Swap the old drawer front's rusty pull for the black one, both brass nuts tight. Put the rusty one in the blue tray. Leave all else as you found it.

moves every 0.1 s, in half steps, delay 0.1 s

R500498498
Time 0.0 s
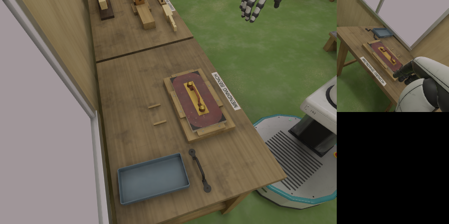C554 R596620467499600500417499444136t521485675i530648677m506649678r482650673l460647646e664542397

B504498500
B516492500
B530484500
B540478500
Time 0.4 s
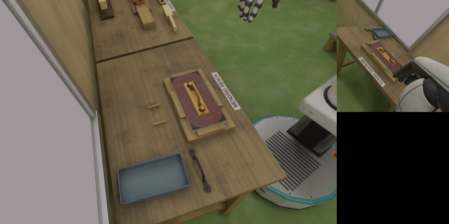C554 R589620466499600500417499444136t521485675i530648677m506649678r482650673l460647646e657542396

B544476500
B541478500
B533482500
B519490500
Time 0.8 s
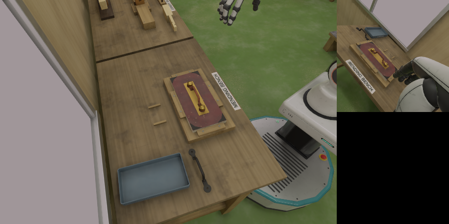C554 R568620464500600500417500444136t521485675i530648677m506649678r482650673l460647646e637542394

R506498499
hold
hold
hold
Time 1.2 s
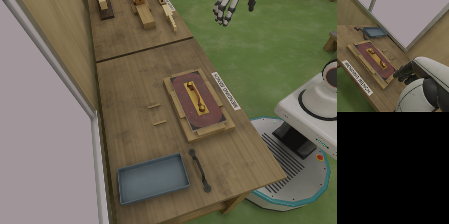C554 R567620464499600500417499444136t521485675i530648677m506649678r482650673l460647646e635542394

hold
hold
hold
R500502498
R500514498e500516500
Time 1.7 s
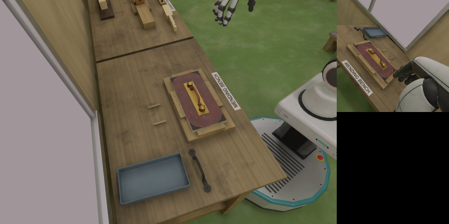C554 R567620464499600500417499444136t521485675i530648677m506649678r482650673l460647646e635542394

R500530498e500534500
R500544498e500544500
R500550498e500542502
R500548498e500540502
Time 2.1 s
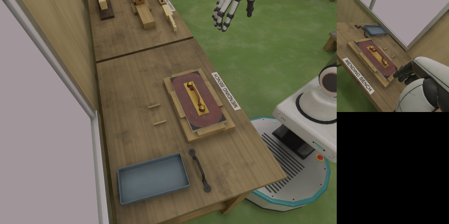C554 R567628464499600500417499444136t521485675i530648677m506649678r482650673l460647646e635548394

R500540498e500538500
R500536498e500538500
R500530498e500540498
Re500528498
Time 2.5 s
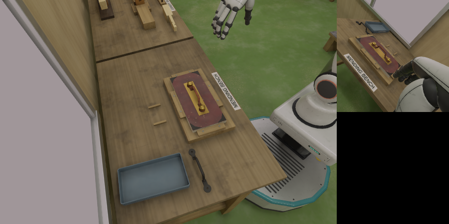C554 R567638464499600500417499444136t521485675i530648677m506649678r482650673l460647646e635559394

hold
hold
hold
hold
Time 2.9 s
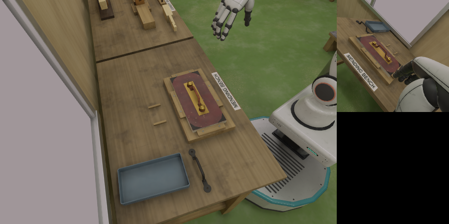C554 R567638464499600500417499444136t521485675i530648677m506649678r482650673l460647646e635560394

hold
Ri499500500m500493500r500499500
Ri496500500m500460494r500474501l501492504
Ri494500500m501425465r501432485l504456509
Ri493500499m503428440r503413443l509416484
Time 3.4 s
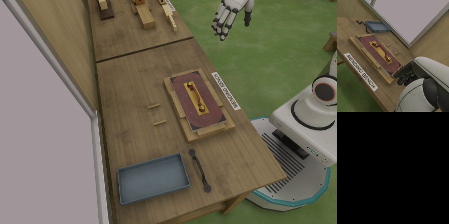C554 R567638464499600500417499444120t521484675i526648677m505603668r482616672l462632653e635560394

Rm504459439r503442428l509421443
Rm502488464r502478446l506460435
Rm500498487r501498480l502493461
Rm500499496l500502486
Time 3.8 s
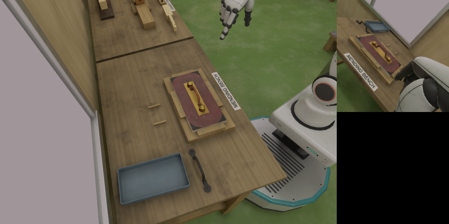C554 R567638464499600500417499444097t521484675i522643678m509562608r485557601l469554593e635560394

R497500495t500502500i500499500r500501494l501501494
R483502483500502500500t500507501i500494500l500501496
R465504466500504500500t500512501i500491500
R447504451502506500500t500515501i500492499
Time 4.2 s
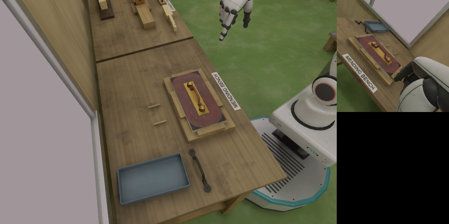C554 R564639461499600500417499444089t522489676i522637679m509562606r486557595l470556585e635560394

R437506441502508500500t500513500i500491499
R426508431500510500500t500513500i500489500
R423508428500512502500t500512500i500488500
R421508428502514502500t500512500i500488500
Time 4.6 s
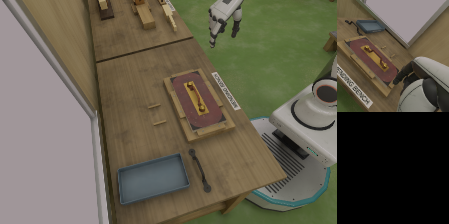C554 R547641446501600500413501451061t522509677i522622678m509562606r486557594l470556585e635559387

R423510428502516502500t500511500i500489500
R421516426501516504500t500510500i500488500
R421518426501514504500t500510500i500488500
R424522431501514504500t500509500i500488500
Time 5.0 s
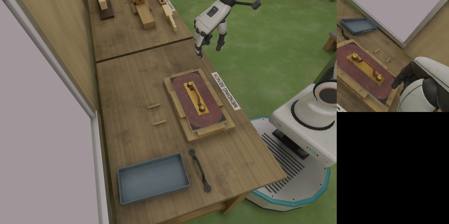C554 R532644432502600500408502461043t522521677i522609678m509562606r486557594l470556585e635558384

R428528433499512504500t500509500i500495500
R437534441499510504500t500504500i500499500
R448540449501508506500t500503500i500494499m500500499r500500499l500500499
R460544461501506506500t499500500i499498500m500501500l501500500
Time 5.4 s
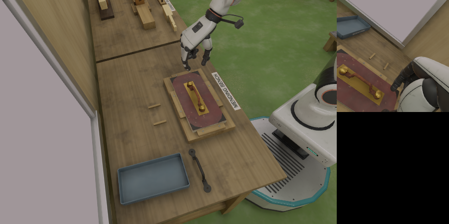C554 R516652418502600500405502469030t522530677i522601678m509561605r486557594l470556584e630559383

R472544473
R484544485t500508499i500494499m500500499r500500498l500500499
R495538493t500502500i500499500m500500501r500500501l500500501
R500522498t500502500i500497500r500500501l500500501
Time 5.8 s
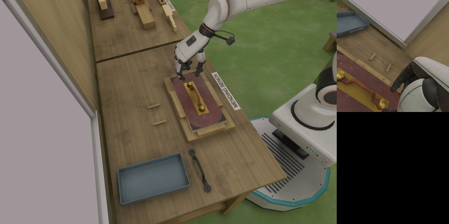C554 R511661414501600500405501470023t521535676i522596678m509562604r486557593l470556584e627560384

Ri500502500m500500501r500500501
Rt500501500
R502498500500500500500
hold
R500500500
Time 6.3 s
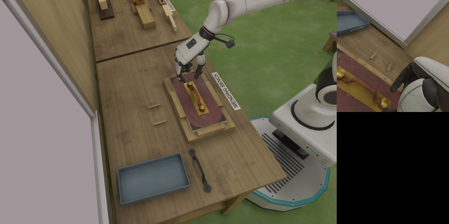C554 R512662414500600500405500470024t521534676i522598678m509562605r486557594l470556585e627560384

R502512500
R502526500
R502534500
R504532501
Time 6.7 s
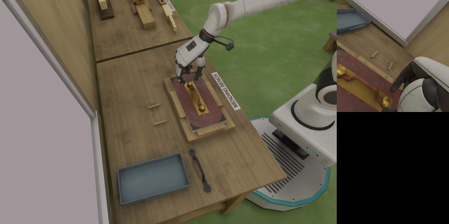C554 R512667414500600500405500470024t521534676i522598678m509562605r486557594l470556585e625560385

R504524501
R502518500
R502510500
hold
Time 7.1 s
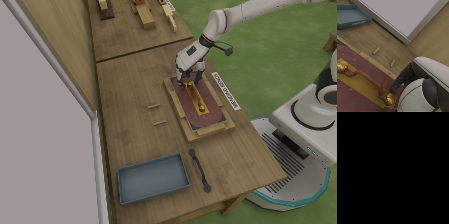C554 R512672414500600500404500470024t521534676i522598678m509562605r486557594l470556585e623561386

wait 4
R502498498
hold
hold
R500498498
hold
hold
R502502500
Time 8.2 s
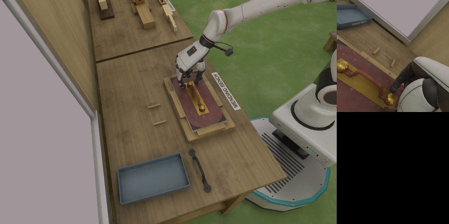C554 R512671414500600500404500470024t521534676i522598678m509562605r486557594l470556585e624561386

R502506500
hold
Ri499501501
Ri499502501
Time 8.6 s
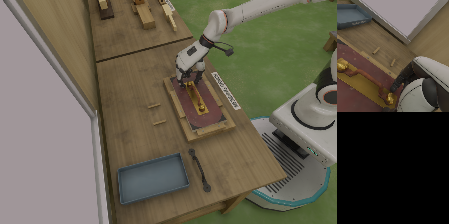C554 R512672414500600500404500470024t521534676i522598677m509562605r486557594l470556585e623561386

Rt500507499i500496499m500500498r500500498l500500498
Rt500502500i499499500m500501500r500500499l501500500
R500496500i500499500
R498486500t501504499i501494499m500500499r500501498l501500499
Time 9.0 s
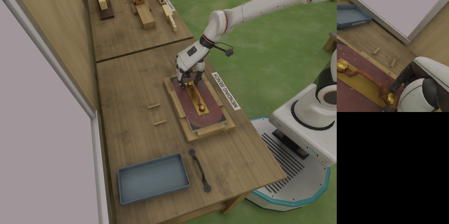C554 R512671414500600500404500470021t521537676i522597678m509562605r486557593l470556584e624561386

R498486500t501513497i502485497m500500495r500500496l500500496
Rt501518495i502481495r500500496l501500496
Rt500496501i499505501m500500503r500500502l500500502
Rt499492502i498508502m500499505r500500503l500500503
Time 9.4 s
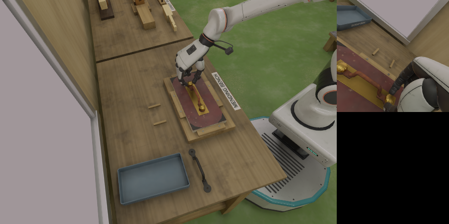C554 R512670414500600500404500470009t522544675i523588676m509562601r486557590l470556581e624561386

Rt499489503i498512503m499500503r500500503
R500498500t500494501i499506501m499500501r500500501l500500501
R500496500t500498500i500502500r500500501
Ri500499499m500500501
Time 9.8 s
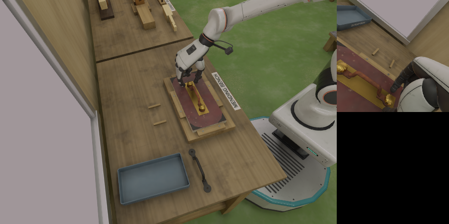C554 R512670414500600500404500470024t521535677i521598678m509562605r486557593l469556584e624561386

Rt500501500
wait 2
Rt500505500i500496500
R498498498
R479500494i500496500
R462502496t500503499m500500499
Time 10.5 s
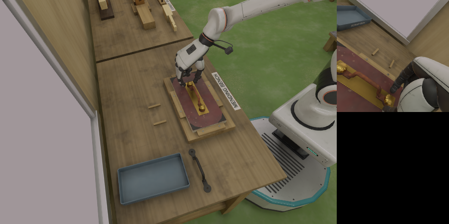C554 R511669414500600500404500470017t521540677i522594678m509562606r486557594l469556584e622561386

R465502516t501511497i501492498m500500497r500501497l501500498
R482500538t502525495i502486496m500499495r500500496l501501496
R528498539t503529493i502484495m500500495r500500496
R573496526i501489497m500500495r500500496l501501496
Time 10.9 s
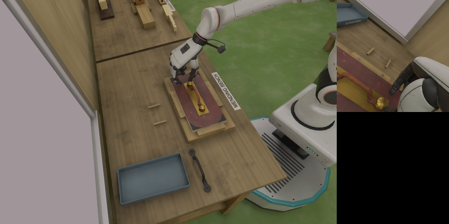C554 R506670419501600500405501470001t522550674i524583675m509561601r486557591l470556582e619562389

R566496493t499487504i498512504m500500503r500500503l500500503
R537498460i497515505m500499505r500500503l500498504
R520500442i498515504
R508504426i498516504m500501503r500500502l500500502
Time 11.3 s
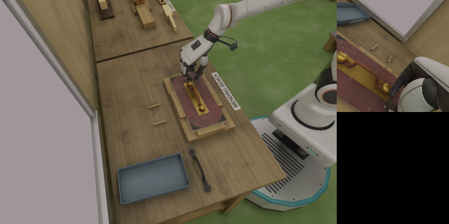C554 R517669420499600502404499471003t522546676i523580675m509561602r486557592l470556583e627560386

R467504418t500499500i497519504
R421502453i496527507
R431504499
R465502537i500499500
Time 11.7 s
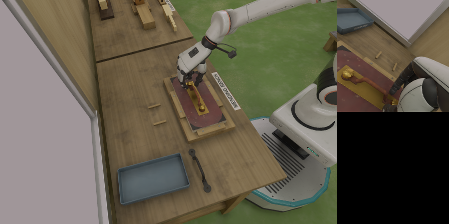C554 R508670408501600500404501470018t522541677i521598679m509562605r486557594l469556585e622561385

R482498558i501493498
R489498563t491503499i501493498
R528498562
R565498549t478507499
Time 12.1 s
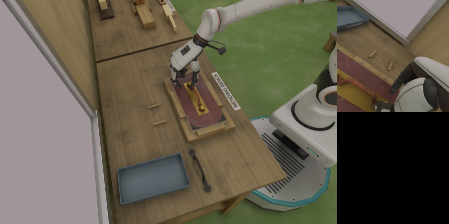C554 R507670417501600499404501471025t538531678i522593678m509562605r486557594l469556585e620562388

R561498498t488507498
R535498461t496502499
R519500444t499500500
R513502431i501493499
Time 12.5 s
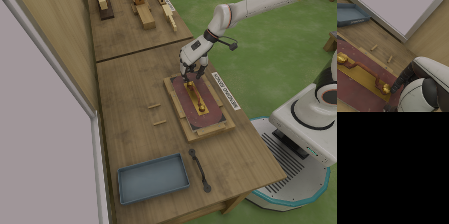C554 R516669420499600501404499471017t519542676i520598679m509562605r486557594l469556585e627560386

R475502441i503482498
R433500467i502484498
R438502506i500497499
R467500537i499502500
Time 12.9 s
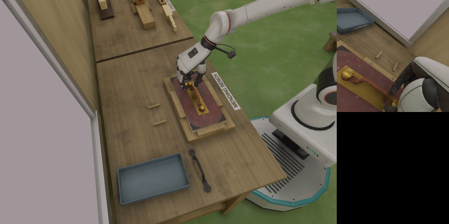C554 R508670408501600500404501470014t522540677i522588677m509562605r486557594l469556585e622561385

R481496556i499504501
R488498563t490505500
R526498561t483509499
R567498534t488516497
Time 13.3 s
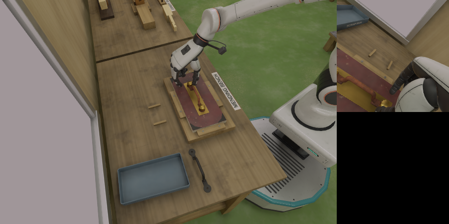C554 R506669419501600500404501471020t525536678i522591678m509562605r486557594l469556585e620562389

R564498492t497503499
R537498461t501499500
R519500444500500498500
R514502429
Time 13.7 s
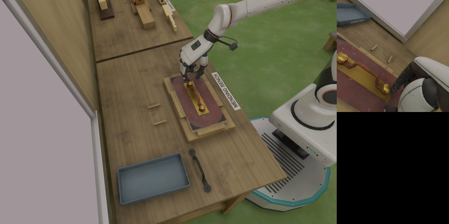C554 R516669419499600501404499472019t520542676i520603680m509562605r486557594l469556585e628559384

R475502441i503483497
R432498468i502485497
R436500506i500497499
R467500537i499502500
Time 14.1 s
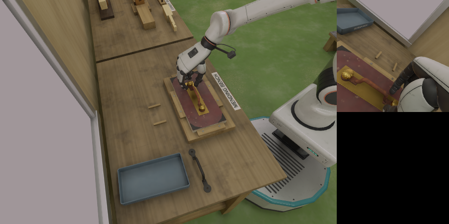C554 R508669408501600500404501471014t522540677i522589677m509562605r486557594l469556585e622561385

R481498556i499503501
R488498561t490505499
R527498559t485509499
R567496537t488517497
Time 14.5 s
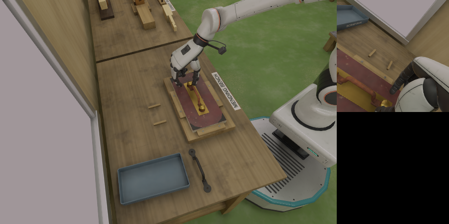C554 R506669419501600500404500471021t525535678i521592678m509562605r486557594l469556585e620562389

R566498495t496504499
R537498460t499500500
R517500444t501498501
R514502429
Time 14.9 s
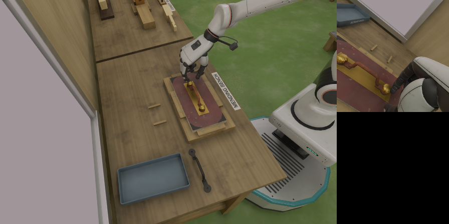C554 R516669420498600501404499472016t520543676i520598679m509562605r486557594l469556585e627560386

R475502441t501499500i503483497
R432500468i502485497
R438500506i500497500
R465500537i499502501
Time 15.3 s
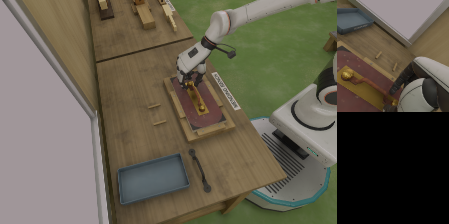C554 R509669408501600500404501471014t522540677i522589677m509562605r486557594l469556585e622561385

R481496556
R488498561t491504499
R526498561t485508499
R567496537t488516498
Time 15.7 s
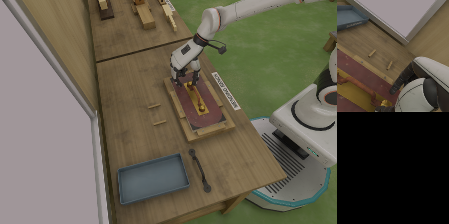C554 R506669417501600500404501471027t531528678i521591678m509562605r486557594l469556585e619562388

R564498494t495504499
R537498460t498500500
R519500444t501498500
R514502429
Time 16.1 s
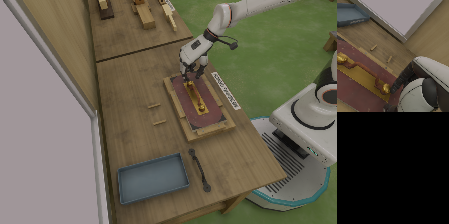C554 R516669419499600501404499472019t520542676i520602680m509562605r486557594l469556585e628559384

R476502439i503483497
R433500467i502485497
R434500505i500497499
R467500537i499501500
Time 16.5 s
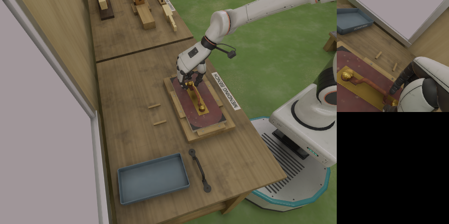C554 R508669408501600500404501471014t522540677i522589677m509562605r486557594l469556585e622561385

R483496556i499503501
R489498563t491505500
R526496561t483509499
R565496537t485517497
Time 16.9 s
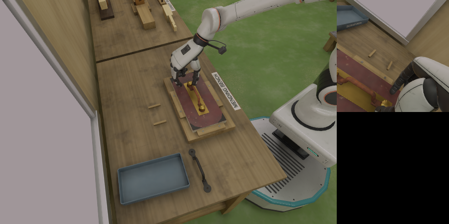C554 R506669417501600500404501471027t531528679i521592678m509562605r486557594l469556585e619562388

R566498495t496504499
R537498460t500499500
R519500444t503498501
R514502429t502498500
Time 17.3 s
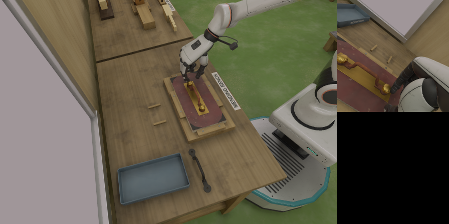C554 R516669420499600501404499472016t519543676i520598679m509562605r486557594l469556585e627560385

R475502441i503482497
R432500468i502485497
R434500505i500497499
R470500534i499502500
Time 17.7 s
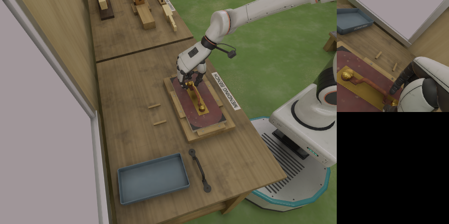C554 R509669408501600500404501471014t522540677i522589677m509562605r486557594l469556585e622561385

R510496538i499503501
R532498528t491504500
R526498514t489506499
Rt493505499
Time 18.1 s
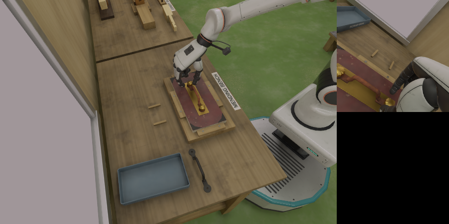C554 R511669414500600500404500471016t523540677i521592678m509562605r486557594l469556585e624560386

Rt498501500
Rt501499500
R498498500
R480498497
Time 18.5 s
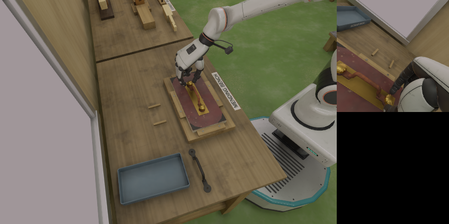C554 R511669414500600500404500471014t520541677i521592678m509562605r486557594l469556585e624561386

R462500496
R465500516
R482500538t500512498
R530498539t501514498
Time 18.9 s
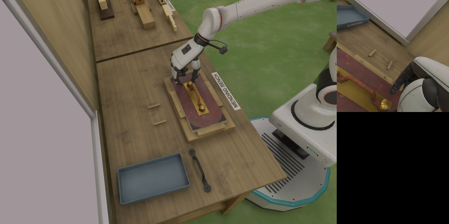C554 R506669417501600500404501471021t520534677i521592678m509562605r486557594l469556585e618562389

R574498529t501506499
R566494493t500500501
R535498459t500498501
R519500444
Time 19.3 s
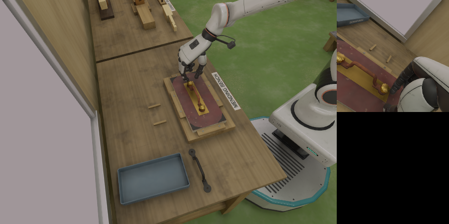C554 R516669420499600501404499471014t521543677i521595679m509562605r486557594l469556585e627560385

R514502429t500499500i501493499
R475502441i503482498
R432500468i502485497
R436500506i500497499
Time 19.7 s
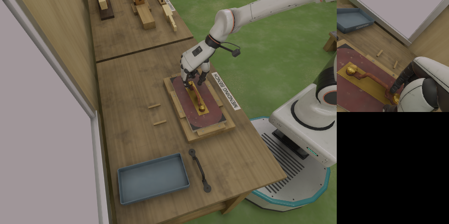C554 R513669408500600500404500471014t521541677i522591678m509562605r486557594l469556585e625560384

R465500537i499502500
R483496556i499504501
R490498563t490504499
R526498561t485508498
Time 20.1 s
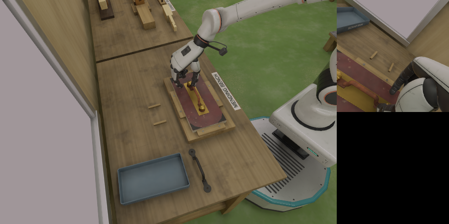C554 R507669414502600499404501471026t537529679i521591678m509562605r486557594l469556585e619562388

R565498535t488516497
R566498493t496504499
R537498460t499500500
R519500444
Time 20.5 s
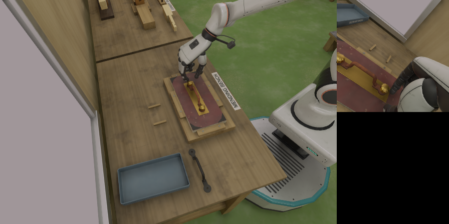C554 R516669421499600500404499471013t520543676i521592678m509562605r486557594l469556585e626560387

R512502429i501494499
R475502441t501499500i503482497
R432500468i502485497
R434500505i500497499
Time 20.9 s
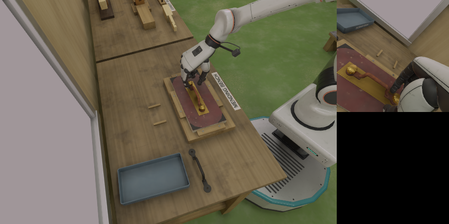C554 R515669409500600500404500471014t521542676i521593678m509562605r486557594l469556585e628559383

R467500537i499502501
R483498556t495503500
R489500563t490504500
R526498561
